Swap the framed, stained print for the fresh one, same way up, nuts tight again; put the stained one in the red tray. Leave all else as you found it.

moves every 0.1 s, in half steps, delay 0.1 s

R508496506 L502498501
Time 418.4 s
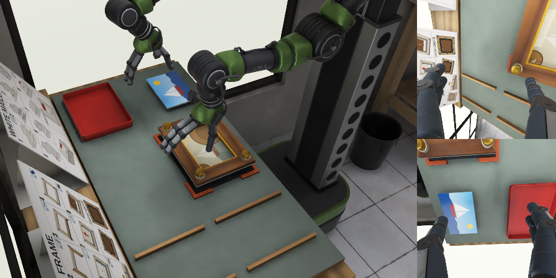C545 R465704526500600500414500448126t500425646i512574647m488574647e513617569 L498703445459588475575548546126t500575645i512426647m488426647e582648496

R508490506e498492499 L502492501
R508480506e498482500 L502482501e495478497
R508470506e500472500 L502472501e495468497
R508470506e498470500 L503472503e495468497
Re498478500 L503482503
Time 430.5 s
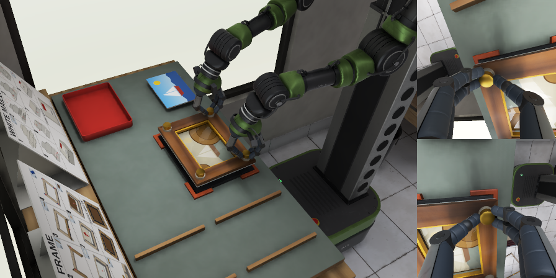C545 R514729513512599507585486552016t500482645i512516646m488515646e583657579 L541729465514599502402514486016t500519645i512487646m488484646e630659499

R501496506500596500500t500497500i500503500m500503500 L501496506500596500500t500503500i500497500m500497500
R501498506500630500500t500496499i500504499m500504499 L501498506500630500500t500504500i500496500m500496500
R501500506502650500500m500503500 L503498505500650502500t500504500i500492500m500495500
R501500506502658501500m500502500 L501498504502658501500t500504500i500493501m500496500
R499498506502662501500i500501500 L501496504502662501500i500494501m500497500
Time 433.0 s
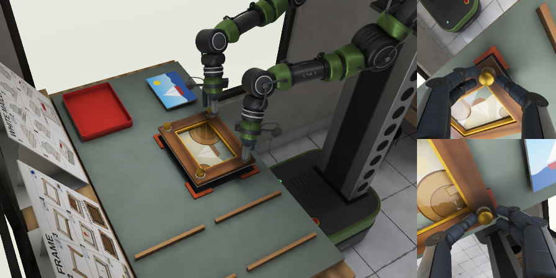C545 R514729513499599516493484598030t500476645i512524647m488523646e577654578 L541729466505599515467516407031t500524645i512477647m488477646e624657500

R499498496495622503500 L498496499497622503500
R499498496497576503500 L498496499497576503500
L500498498499536502500
R502498500498514500500
R502498501
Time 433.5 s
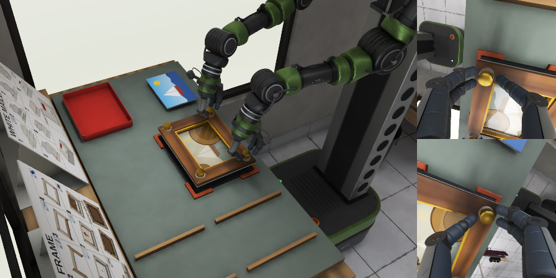C545 R514729512507599512554486583030t500476645i512524647m488523646e582657580 L540729465511599508417514445031t500524645i512477647m488477646e629659500

hold
Ri500499500m500499500 Li500501500m500501500
Rt500509500i500490500m500491500 Lt500491500i500505500m500509500
R501500504t500502500i500498500m500499500 Lt500490500m500510500
R501500504502498500500t500506499i500495499m500496499 Lt500495500i500505500m500505500
Rt500499500i500494500m500495500 Li500505500m500499500
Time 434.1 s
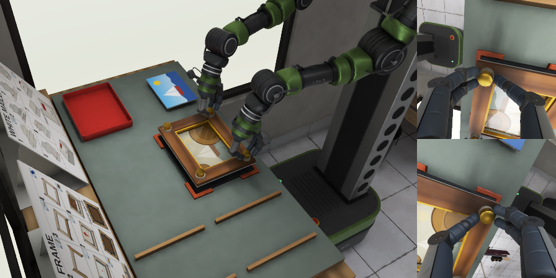C545 R514729513507599511555487583022t500480645i512519647m488519647e582657580 L540729465511599508417514446020t500518646i512481647m488482647e629659500

R502498501500484500500i500495500m500496500 L502498501500486500500t500501500i500505500m500499499
R502498501500462500500i500495500m500496500 L502498501500462500500t500497499i500501500m500504499
R504498501500428500500t500502499i500499499m500500499 L502498501500426500500t500493498i500502499m500508498
R504498501500392500500t500507498i500496498m500497499 L504498501500390500500t500491497i500503498m500509498
R506498499500364500500t500511496i500494497m500495498 L504498501500364500500i500504498m500507498
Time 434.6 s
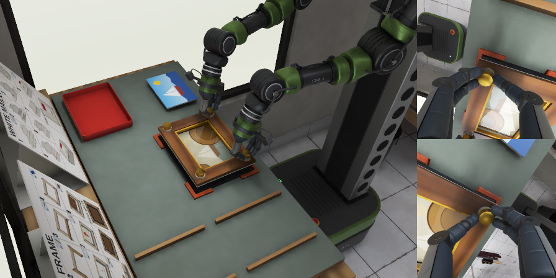C545 R514729513506599513539486591019t500479645i512515647m488516646e581656580 L541729465510599510428514432018t500518646i512484647m488482647e629659500

R506498499498350499500t500510497i500495498 L504498499498350500500t500491497
R506498501498344499500t500510497i500495498m500495498 L504498501498344499500t500490497i500504499m500507498
R507496502498342499500i500494498m500494498 L504498501498342499500t500489496i500505498m500509497
R507496502498342499500 L504498501498342499500i500506498
R505496505498342499500 L504496501498342499500
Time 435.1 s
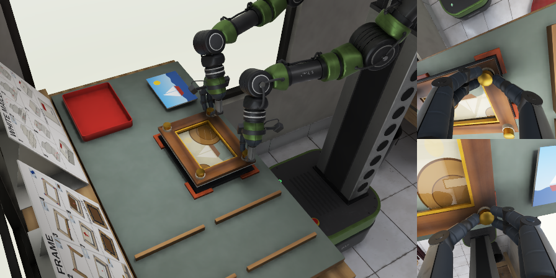C545 R514729513490599512437484576016t500482645i512515646m488515646e572650574 L541729465496599515527515405016t500517645i512485646m488483647e619654499

R505496505499342496500 L505496503500342498500
R503496505499342496500 L503496503500340498500
R503496505501342498500 L503496503500340498500
R504496507501342498500 L502496501501342498500
R504496507501342498500 L502496501501342498500
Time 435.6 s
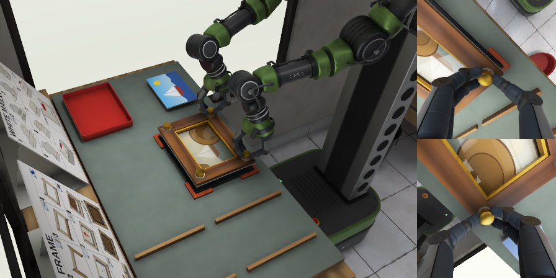C545 R514729513485599497403485480016t500482645i512515646m488515646e566641566 L541729466485599502597515479016t500517645i512485646m488483647e611647495

R502496508501342498500 L502496501501342498500
R501496506502342500500 L500496502501340498500
R499496506502342500500 L500496502504340499500
R499496504502342501500 L500496502504340501500
R499496504502342501500 L500496500502340501500
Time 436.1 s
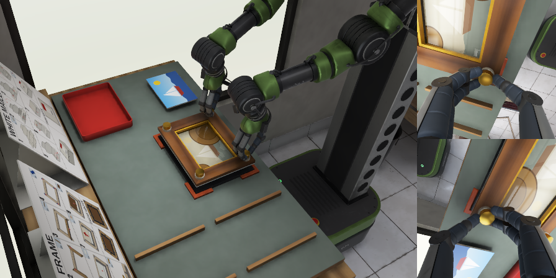C545 R514729514495599486462485409016t500482645i512515646m488515646e568640563 L541729466490599489572515568016t500517645i512485646m488483647e611646492

R499496502502342501500 L502496500502340501500
R499496502502342501500 L502498500502340501500
R499496502502342501500 L502498500502340501500
R500496502501342504500 L502498500503340503500
R500496500501342504500 L501498498503340503500
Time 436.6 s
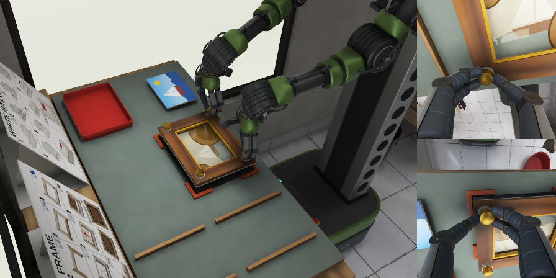C545 R514729513510599488563484424016t500482645i512516646m488515646e576649568 L540729466505599485474515595016t500518645i512485646m488484646e620653493

R502496500501342504500 L503498497501340504500
R502496500500344502500 L504498499501342504500
R502496500499346502500 L504498499499344504500
R502496500497372503500 L502496500499372504500
R500496500497418505500 L500496500499418504500
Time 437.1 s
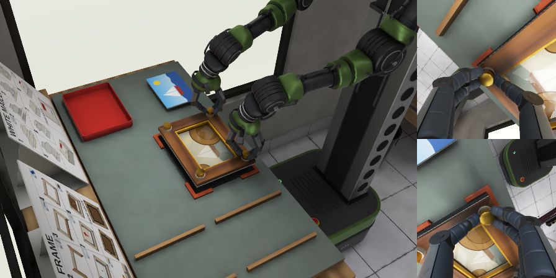C545 R514729513515599505594484529016t500482645i512515646m488515646e582656578 L540729465515599499402515511016t500518645i512486646m488484646e629659498

hold
R500496500499484502500
hold
hold
hold
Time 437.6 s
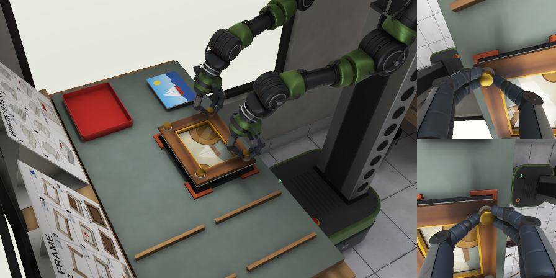C545 R514729513511599508584486553016t500482645i512515646m488516646e583657579 L540729465514599502402514486016t500518645i512486646m488483647e630659499

Lt500492497i500502499m500506498
Rt500506498i500494498m500494498 Lt500493498i500501500m500505499
R500496502500506500500t500502499i500498499m500498499 L502498501500504500500t500497500i500501500m500502500
R500496502500516500500t500499500i500501500m500501500 L502498501500514500500t500501500i500500499m500500499
R501496504500554498500t500498500i500502500m500502500 L505498503500552500500t500502500i500499500m500499500
R501498506500596498500t500497500i500503500m500503500 L505498505500596500500t500503500i500497500m500497500
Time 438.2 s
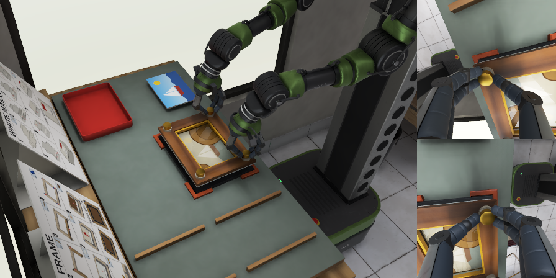C545 R514729513512599507586486548019t500481645i512517647m488517646e583657579 L540728465514599502401514490019t500519646i512484646m488482647e630659499

R501498506500630500500t500496500i500504500m500504500 L503498505500630500500t500504500i500496500m500496500
R501500506500650502500t500495500i500506500m500505500 L503498505500650500500t500505499i500494500m500495499
R501498504500658502500 L501498506500658502500t500504499i500495500m500496499
R501498506502662501500t500498500 L501498504502662501500i500496501m500498500
R501496504502662501500 L501496504502662501500t500500501
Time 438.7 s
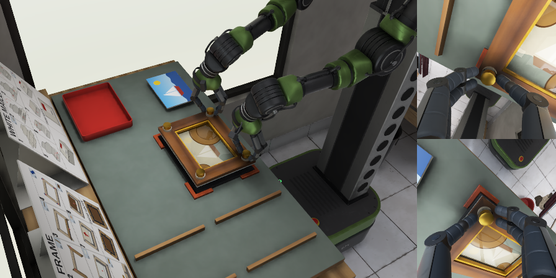C545 R514729513514599492586484452031t500475645i512523646m488523646e579652572 L541729466510599488440516578031t500526645i512478646m488477646e624656494

R501496504502662501500 L501496504504664501500t500499500
R503496505502662501500 L503496505504664501500i500499500
R503496505502662501500 L505496505504662499500
R506496507504662499500 L507496504502662500500
R505496505502662500500 L507496502501662498500
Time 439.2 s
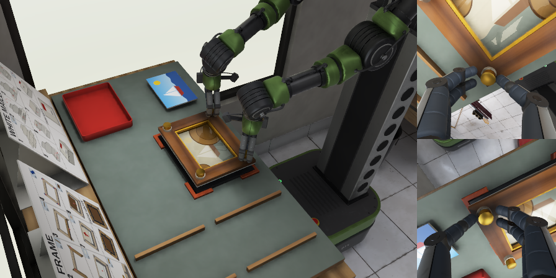C545 R514729513499599485495485401031t500475645i512523647m488523646e571643564 L541729465493599487544515588031t500524645i512477647m488477647e614648491

R505496505502664500500 L505496503501662498500
R505496505501664498500 L504496501501662498500
R505496505501664498500 L504496501500662498500
R505496503501662498500 L504496501500662498500
R506496501500662498500 L504498501500664498500
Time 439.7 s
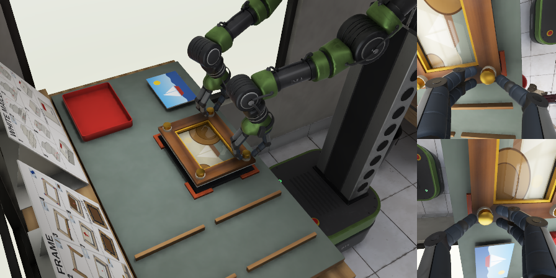C545 R514729513487599493414485452031t500475645i512523647m488523646e566640564 L541729465485599499598515510031t500524645i512476647m488477647e610646493

R506496501500662498500 L504498499500664498500
R506496501500662498500 L503496497498664499500
R504498499499662496500 L504498499498662499500
R504498499498664499500 L502498500496662499500
R502498500498664499500 L502498500496662499500
